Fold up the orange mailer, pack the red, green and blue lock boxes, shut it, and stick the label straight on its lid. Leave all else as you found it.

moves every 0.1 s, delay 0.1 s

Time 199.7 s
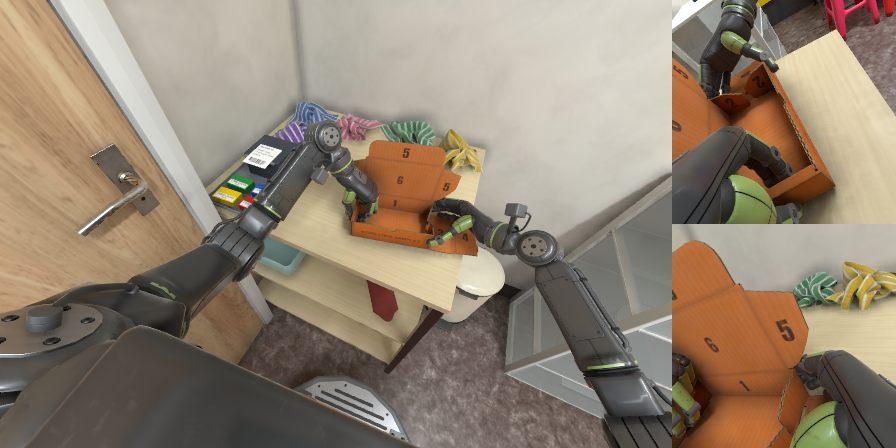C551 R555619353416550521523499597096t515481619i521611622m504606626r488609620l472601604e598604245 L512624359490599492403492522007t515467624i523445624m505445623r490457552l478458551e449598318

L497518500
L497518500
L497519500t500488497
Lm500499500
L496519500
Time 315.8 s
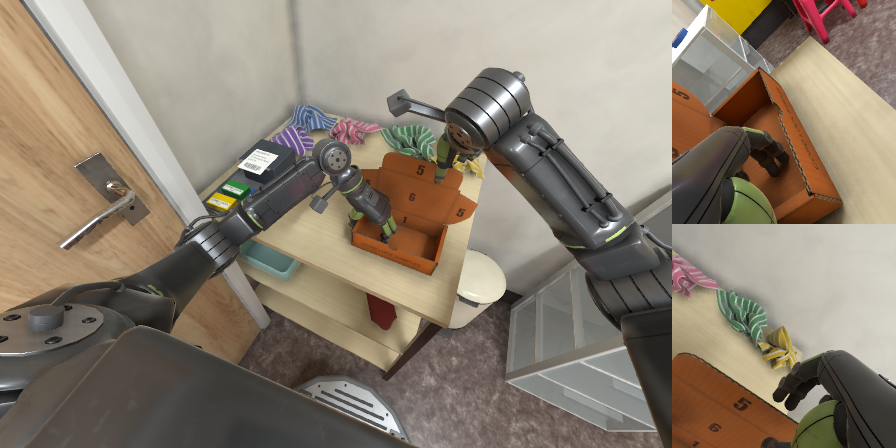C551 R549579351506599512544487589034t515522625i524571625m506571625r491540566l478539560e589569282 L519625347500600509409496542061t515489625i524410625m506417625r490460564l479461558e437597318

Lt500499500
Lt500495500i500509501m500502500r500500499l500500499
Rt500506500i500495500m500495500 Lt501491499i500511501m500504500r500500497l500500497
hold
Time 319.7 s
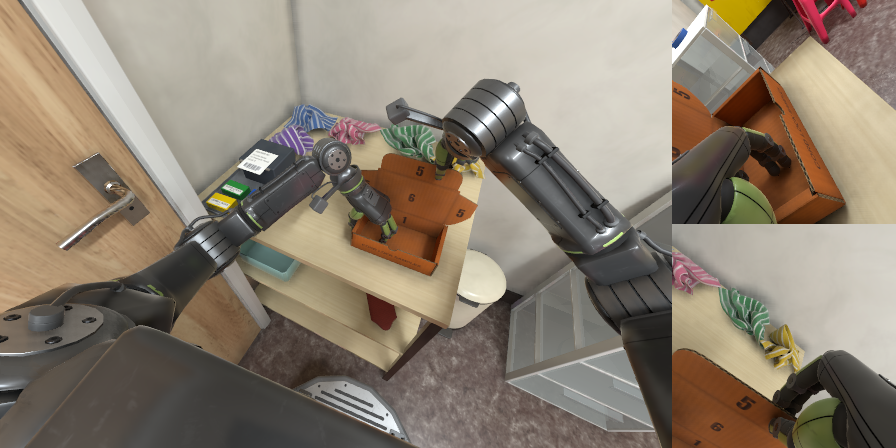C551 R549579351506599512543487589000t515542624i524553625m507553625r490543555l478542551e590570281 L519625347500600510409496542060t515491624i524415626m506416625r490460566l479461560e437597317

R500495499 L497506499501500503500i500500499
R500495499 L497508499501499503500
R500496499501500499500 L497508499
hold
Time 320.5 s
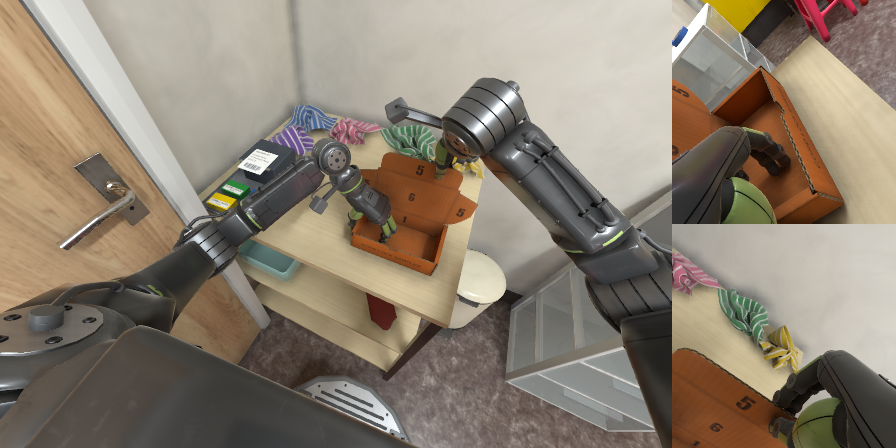C551 R548579351508599515544483588000t515542624i524553625m507553625r490543555l478542551e590570281 L518625347500599510409496541061t515491624i524414625m506416625r490460566l479461560e437597317

R498499493516500492500
R497500493517500492500 Li500504501
R497500493516500492500
R498500493516500492500
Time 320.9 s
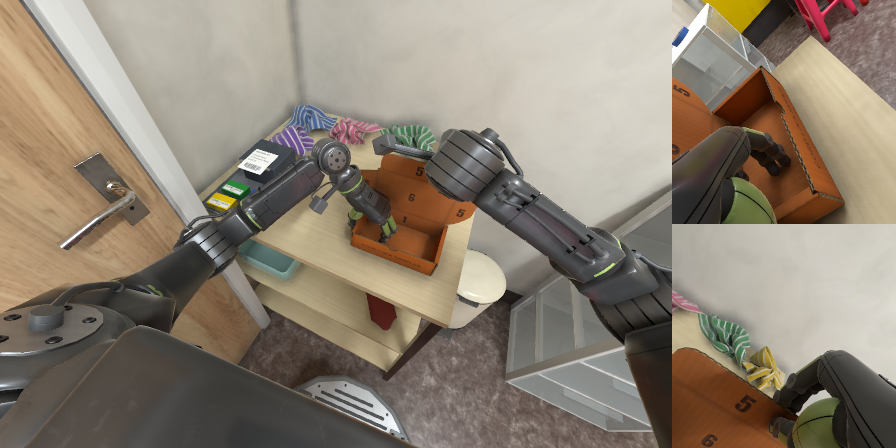C551 R548579349519590538540457581000t515542623i524553625m507554625r490543555l478542551e593574278 L518625347500599510409496541060t515491624i524415625m506416625r490460566l479461560e437597318

R497501493517500492500 Li501504501
R497502492517500492500t506534480i495480490m498481488e504505494
R497503492517500492500 Li501505500
R497503492517500492500
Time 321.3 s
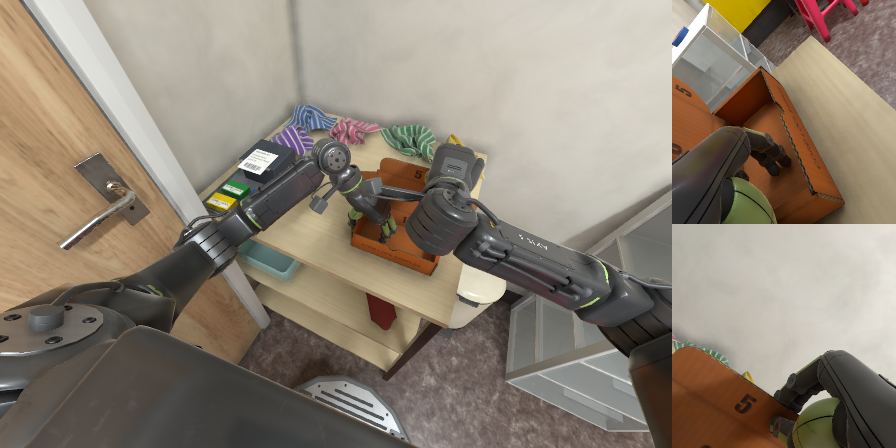C551 R547580347529575559533434567000t515542623i523554625m505554625r490543555l478542551e595577275 L519625347500599510409496541060t515491624i524415626m506416625r490460566l479461560e437597318

R497503492517500492500
R498503492517500492500
R503504503517500492500e503503496
R511505519516500492500e504499497 Li500506500
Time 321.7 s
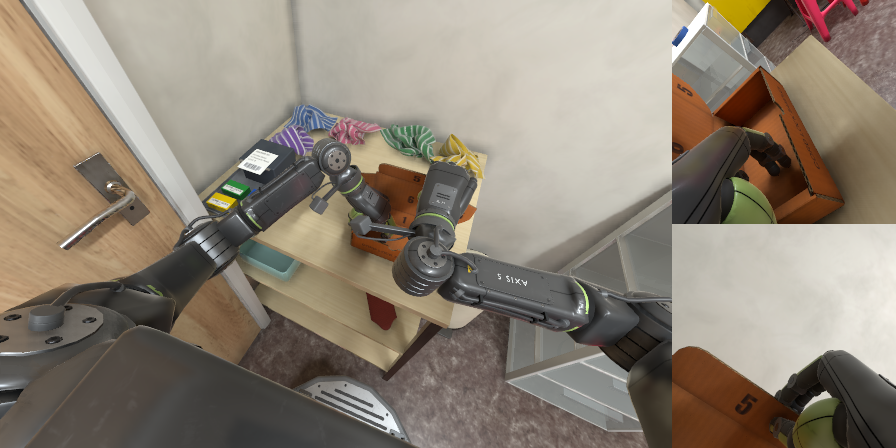C551 R546581346536555575524416549000t515542623i523554625m505554625r490543555l478542551e595580273 L519625347500599510409496541060t515491624i524415625m506416625r490460566l479461560e437597318

R515509528513501493500e502501498 Li500506501
R515514528510501495500e499503499
R514518525508500496500t506533481
R513521522507500496500 Li501506500
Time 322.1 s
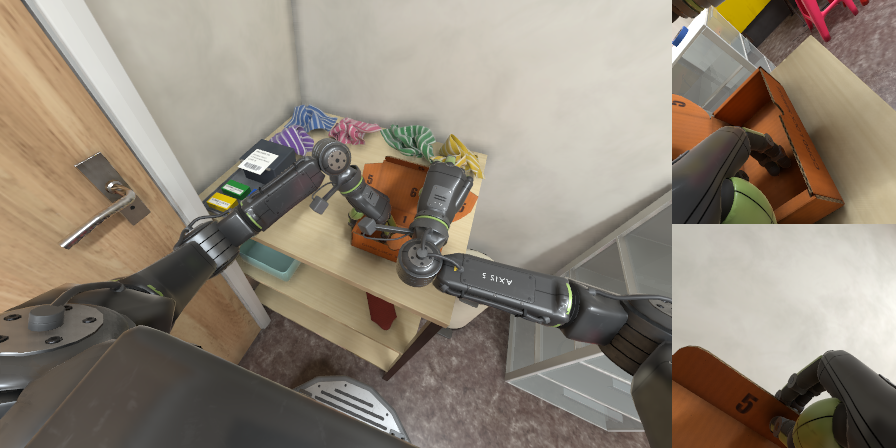C551 R552585358540538583517408534000t515543623i523554626m505554625r490543555l478542551e595581273 L519625347500599510409496541060t515491624i523415626m506416625r490460566l479461560e437597318

R509518515
R505510506501501499500t505529484i497480490m500482489
R501500499496501502500t502514495i499491497m500491496 Li501506500
R499491493491501505500t500499500i501500500m500501500
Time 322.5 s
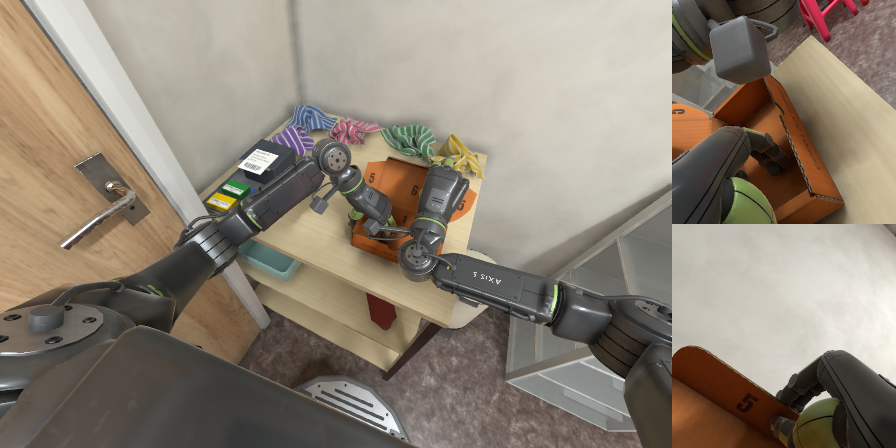C551 R553588362541536584516407532000t514543623i521555626m505555626r490543555l478542551e594582272 L519625347500599510409496541060t515491624i524415625m506416625r490460566l479461560e437597318

R498485490487501506500t500497500i501503500m500502500e507489501
R498484491484501507500t500500499i500500499m500499500e506486503
R497485492483500508500t500499500i499500500m500500499e504487504 Li500506500
R497488493483500508500t500498500i499502500m500502499e502489505
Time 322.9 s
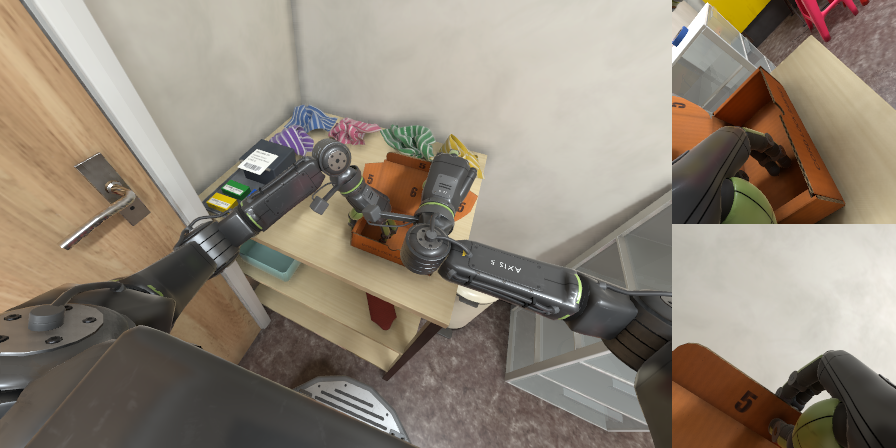C551 R552583357536558573526418552002t515540623i523558626m505557626r490543555l478542551e596577273 L519625347500599510409496541060t515491624i524416625m506416625r490460566l479461560e437597318

R497485493484500508500t500486501i500512499m500513499r500498504l501498503e500488506
R496480492484500508500t500489501i501507499m501507500l500499502e498485508 Li501506500
R495478493484500508500t500485501i501510500m501510500r500498507l500499504
R495479493483500508500t500493500i501505500r500500504l500499502
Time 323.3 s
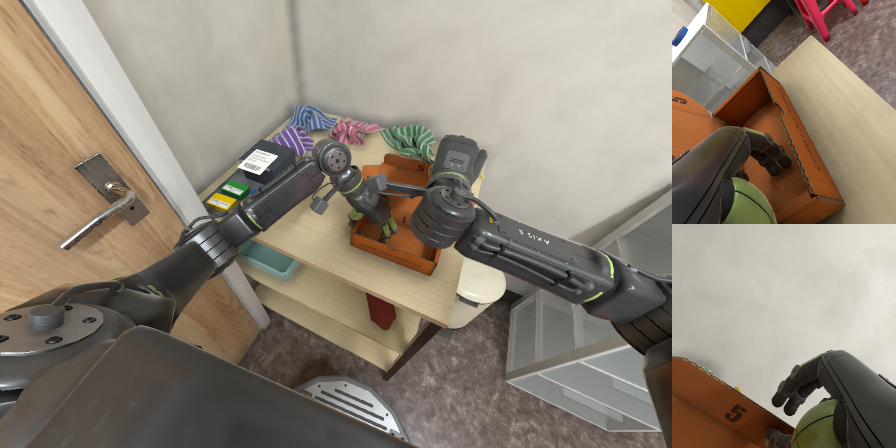C551 R550576354527578556535437570025t515527624i523567625m506566625r490541560l478541554e596572277 L519625347500599510409496541060t515491624i524416625m506416625r490460566l479461560e437597318

R497485495488500505500r500500504l501498504
R499493498495500502500
R500498499r500500502l501499504
Rr500500502l500500502
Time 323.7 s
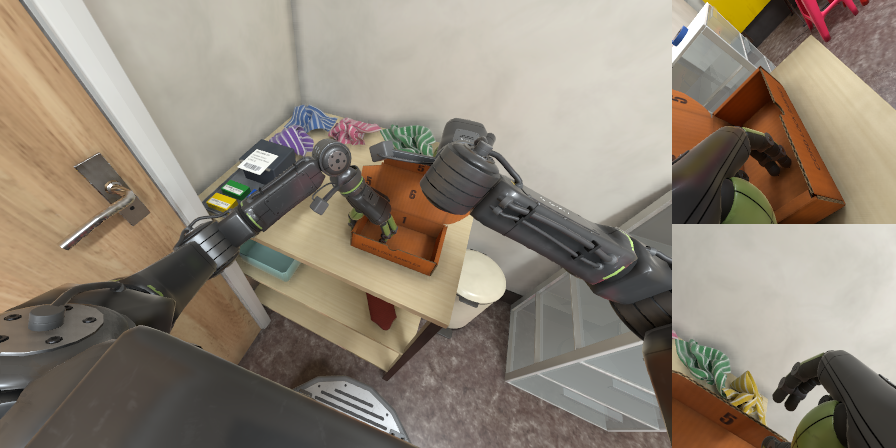C551 R549573352523585547538447576033t515523624i524570625m506571625r490541565l479539559e595569279 L519625347500599510409496541060t515491624i524416625m506416625r490460566l479461560e437597318

hold
Rr500499501l500500501
R499500500 Li500506501
R499501500
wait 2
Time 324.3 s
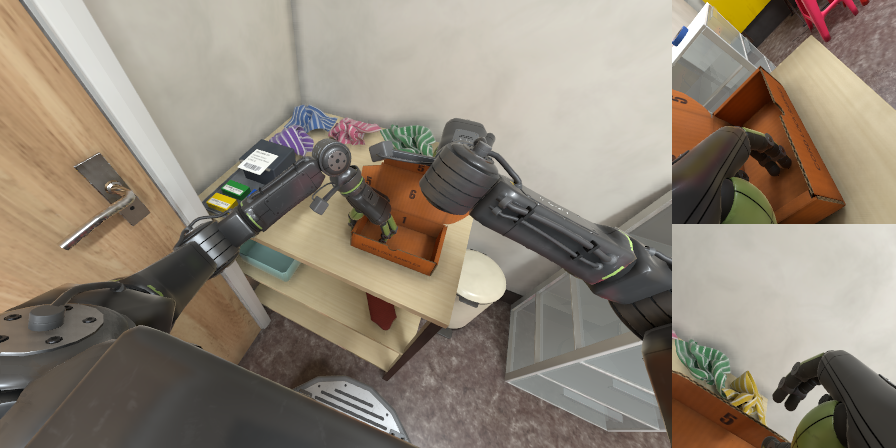C551 R549573352524585548538447576033t515523624i524570625m506571625r490540566l478539560e595569279 L519625347500599510409496541060t515491624i524416626m506416625r490460566l479461560e437597318

R511496494 L498503499
R523493488t500498500i500502500m500502500 L500498499
R533492484500500502500e529497476 L501492498
R537493481499499504500e532497470 L501484498i500503499
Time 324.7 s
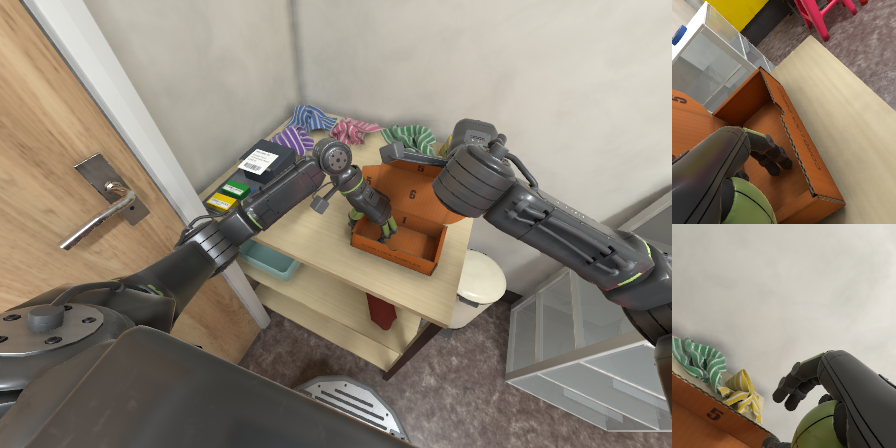C551 R556572349523585548538447576035t515522624i524571625m506572625r490540566l478539560e602568272 L519624347498599510409494541057t515491624i524420626m506416625r490460566l479461560e438596318

R534494482499498509500e531500466 L501474498i500496499
R528498484498498514500 L499468499t500494500i500507499m500506500
R524500487498498517500 L494470499t500487500i500511500m500512500
R521500489498497517500 L488478499m500512500
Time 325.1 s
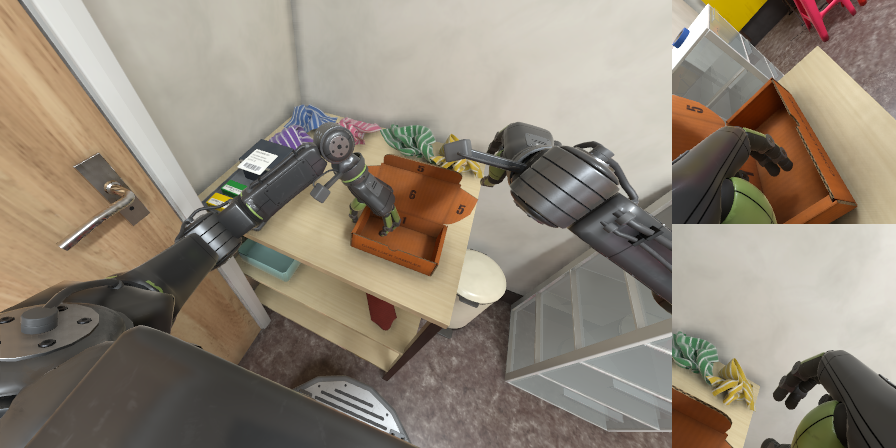C551 R569570342508588546544455578036t515521624i524572625m506573625r490540566l478539560e613570257 L518613347498599511409493541051t515488624i524424625m506419625r490460566l479461560e438592321

R519500490498497517500 L486482499t500490500m500510500
R517501491497497517500 L488484499t500497500m500505500
R514502493497498517500 L493490499t500498500m500503500
R511502495498498517500 L498496499i500501500
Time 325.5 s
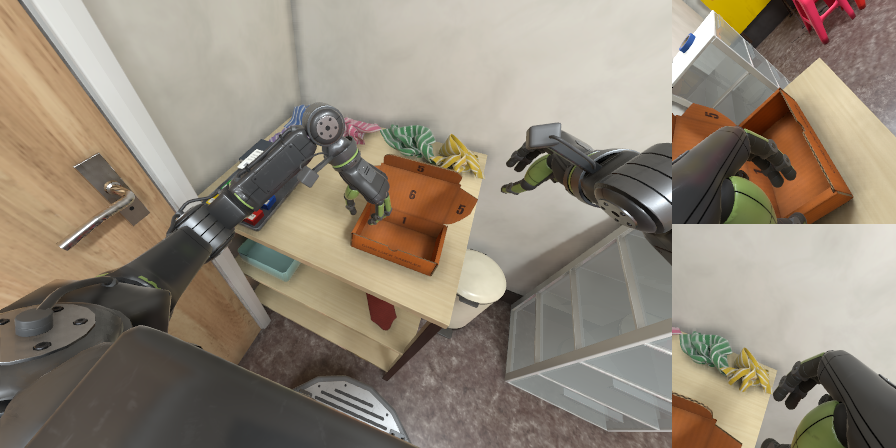C551 R576571338482589543550471582036t515521624i524572625m506573625r490540566l478539560e619571245 L513606347497599511409493541030t515477624i524432625m506431625r490460566l479461560e435590322

R508503497499497517500 Lt501494499i499504499m500503499r500500498l500500498
R505505499500496517500 Lt500498500i500501500m500501500r500500499l500500499
R503509500501496516500 Li500499500m500499500r500501500
R503513501502496516500 Lr500500501l500500501
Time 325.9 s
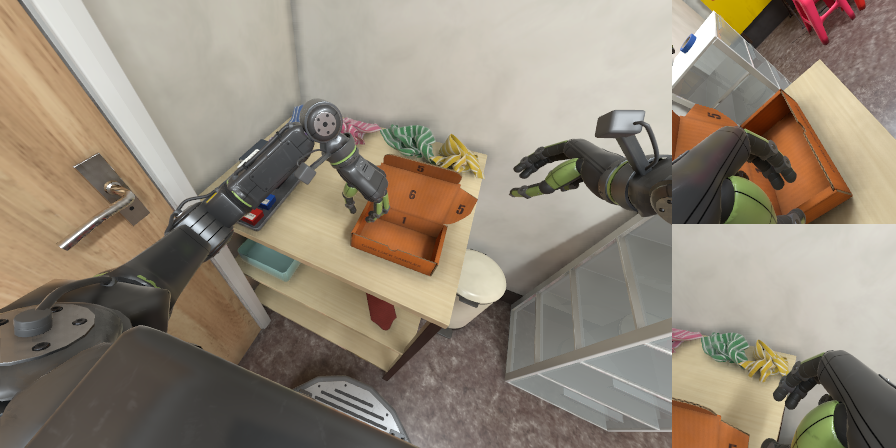C551 R578573337458581540551485584036t515521624i524572625m506573625r490540566l478539560e621574236 L513606347497599511409493541025t515474624i524434625m506433625r490460565l479461559e435590322

R503517501503495517500e501509480
R504520501503495517500e501508480 Li500499500
R503523502502495516500e498511485
R503524503502496515500
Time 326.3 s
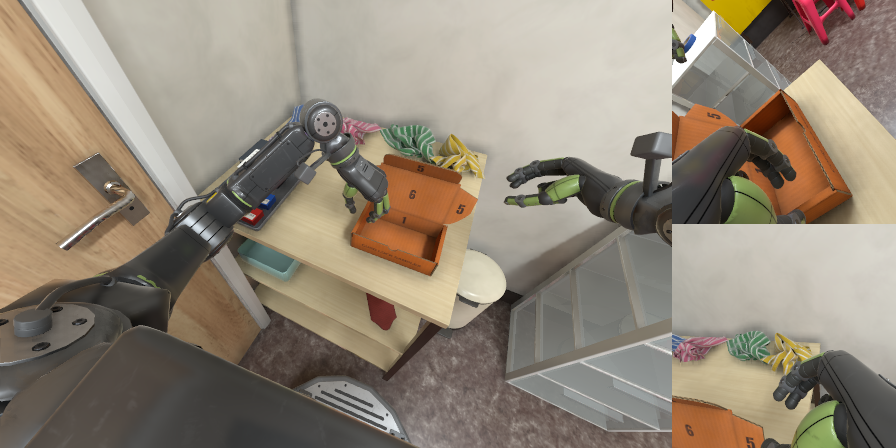C551 R579581338436566539548494588036t515521624i524572625m506573625r490540566l478539560e621578228 L513606347497599511409493541028t515474624i524432625m506431625r490460566l478461560e435590323

R502521502502497513500
R501515501502497509500
R500507500501499505500
hold
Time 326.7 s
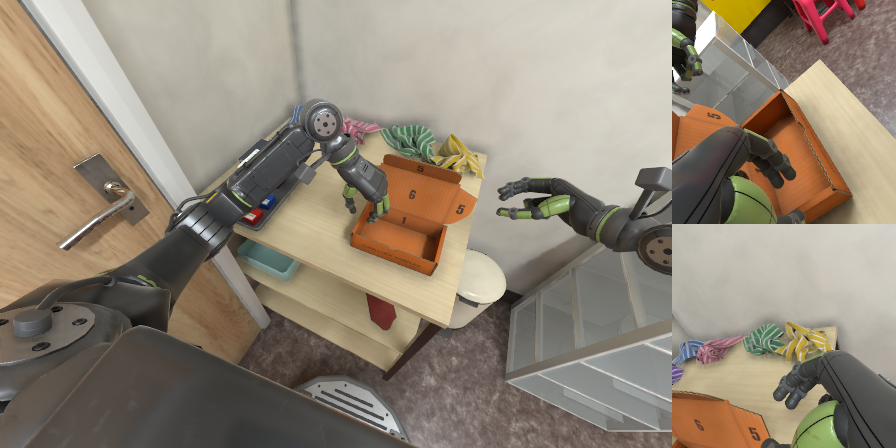C551 R580589339424553537544500590036t515521624i524572625m506573625r490540566l478539560e619582225 L513606347497599511409493541028t515474624i524432625m506431625r490460566l478461560e435590322

R499499500500500500500
hold
hold
hold
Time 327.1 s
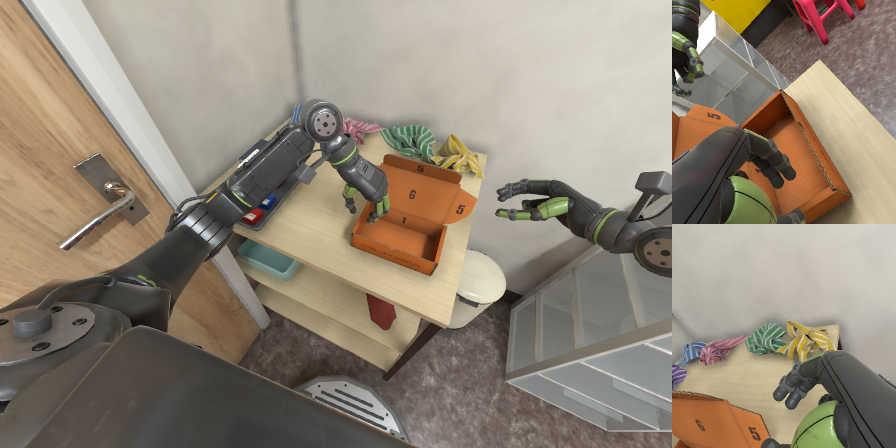C551 R580589339424553537544500590036t515521624i524572625m506573625r490540566l478539560e619582225 L513606347497599511409493541028t515474624i524432625m506431625r490460566l478461560e435590322

Lt500504501i500495502m500504498
Lt500515502i498486502m499516487
Lt500524501i496475501m499525467
Lt500531498i494470497m500518462
Lt500523497i495479497m501507467
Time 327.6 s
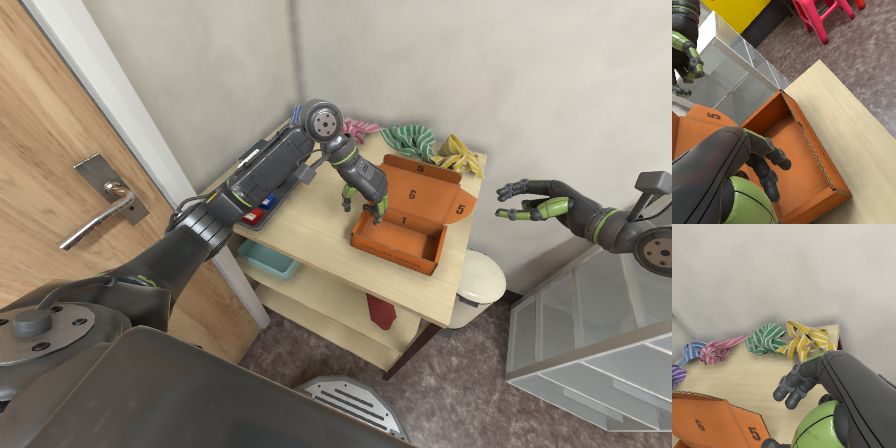C551 R580589339424553537544500590036t515521624i524572625m506573625r490540566l478539560e619582225 L513606347497599511409493541053t515499626i520405627m505456593r490460566l478461560e435590322

Lt500514497i495490497m501502485
Li497497499m500501494
Lm500500496
Li500499500m500499497
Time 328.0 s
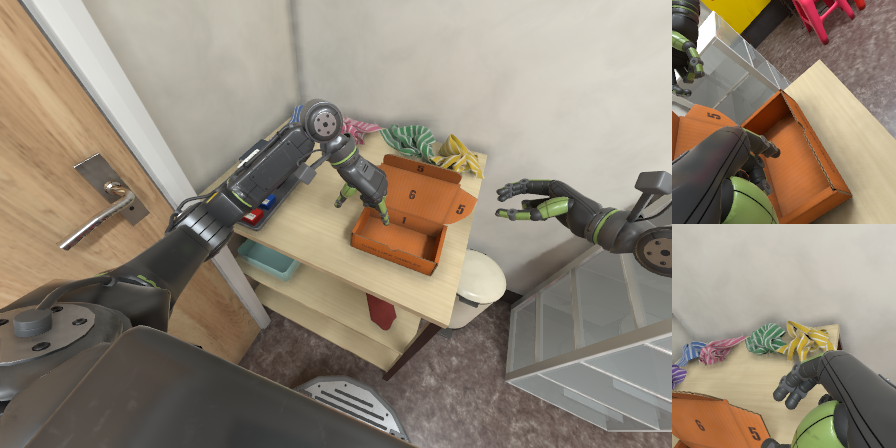C551 R580589339424553537544500590036t515521624i524572625m506573625r490540566l478539560e619582225 L513606347497599511409493541071t515512623i515395624m506457576r490460566l478461560e435590322

Ri500501501
Rt500494502i499508502m500493497
Rt500483502i496519502m499479482
Rt500474500i495527499m499472462
Rt500474497i494523496m500482461
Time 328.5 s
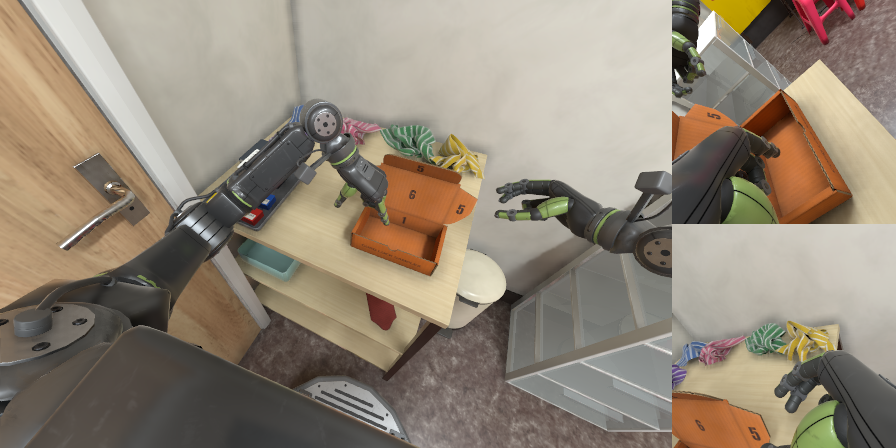C551 R580589339424553537544500590047t515510626i521587628m505556613r490540566l478539560e619582225 L513606347497599511409493541072t515512623i515395624m506456574r490460566l478461560e435590322

Ri495513496m501494471
hold
Rm501499494
hold
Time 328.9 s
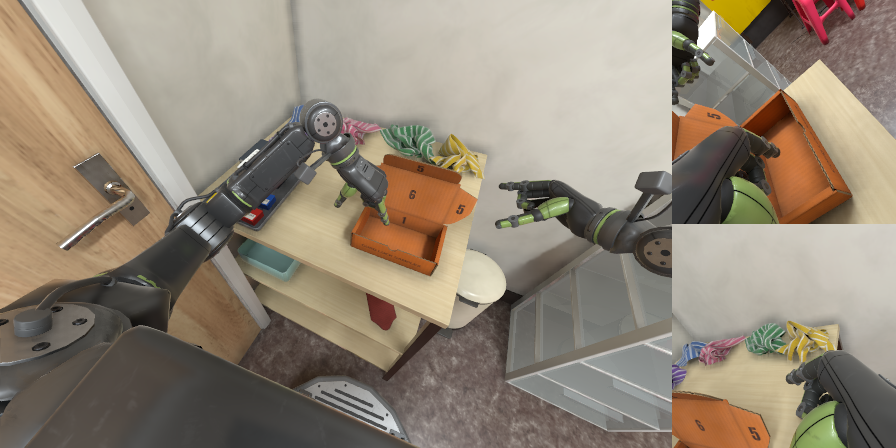C551 R580589339424553537544500590069t515488623i516601625m506544576r490540566l478539560e619582225 L513606347497599511409493541072t515512623i515395624m506456574r490460566l478461560e435590322

hold
hold
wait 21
L499499499500501500500e511510496
Le522519490
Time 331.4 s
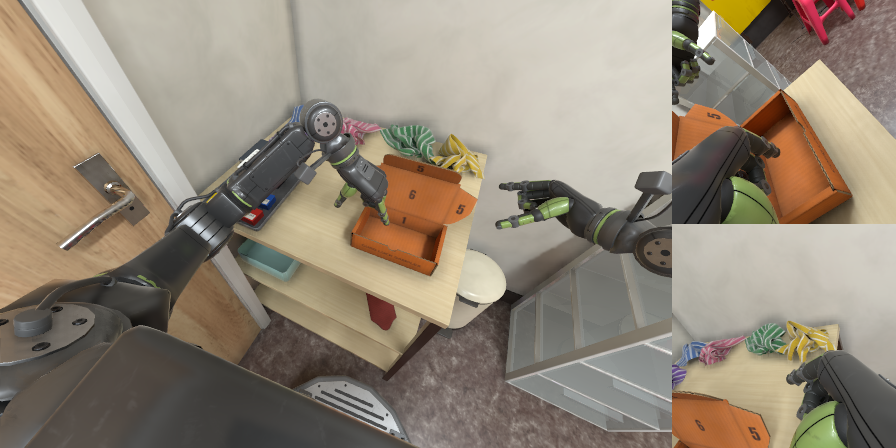C551 R580589339424553537544500590069t515488623i515601625m507543575r490540566l478539560e619582225 L513606347497599511409493541072t515512623i515395624m506456574r490460566l478461560e437591322

Le526521487
Le527518487
L499500500e528516487
Le529514487
